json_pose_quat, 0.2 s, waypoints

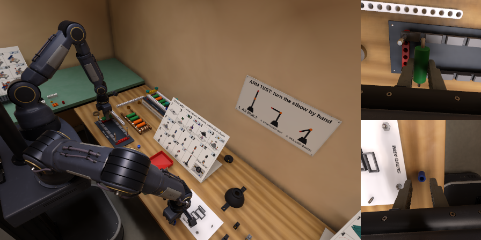R 361 -513 55, 0 0 -100, -100 -3 0, 30. L 400 251 73, 0 0 -100, 3 -100 0, 22. Base. Camera 84 -747 930, 53 54 -65, 76 -64 10
{"right": {"position": [0.361, -0.513, 0.055], "rotation": [0.001, 0.719, -0.695, -0.001], "gripper": 0.030}, "left": {"position": [0.400, 0.251, 0.073], "rotation": [0.001, -1.000, -0.017, 0.000], "gripper": 0.022}, "base": [0.000, 0.000, 0.000]}

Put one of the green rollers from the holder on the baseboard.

{"right": {"position": [0.360, -0.513, 0.055]}, "left": {"position": [0.400, 0.252, 0.064], "gripper": 0.000}}
